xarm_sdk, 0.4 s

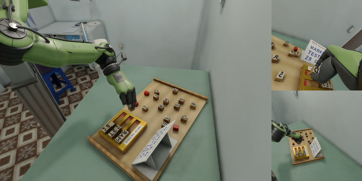R 227 -534 934, -2 -22 -97, 2 -97 22, 8, tips 15 29 124, 16 61 125, 6 44 64, -10 41 57. Base. Camera 46 -919 1361, 37 67 -64, 84 -54 -8
arm.set_servo_cartesian([227.0, -534.2, 933.6, 167.0, 1.7, 0.9])
arm.set_gripper_position(70)
arm.move_thumb(15.1, 29.1, 124.0)
arm.move_index(15.8, 60.6, 125.3)
arm.move_middle(6.3, 43.5, 64.0)
arm.move_ring(-9.9, 41.5, 56.6)
base.move(0.0, 0.0, 0.0)

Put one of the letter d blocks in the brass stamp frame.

arm.set_servo_cartesian([182.9, -517.7, 916.9, 173.5, 3.8, 13.5])
arm.set_gripper_position(0)
arm.move_thumb(16.5, 45.8, 119.1)
arm.move_index(17.9, 45.9, 119.2)
arm.move_middle(6.3, 44.6, 63.3)
arm.move_ring(-9.9, 42.4, 55.7)
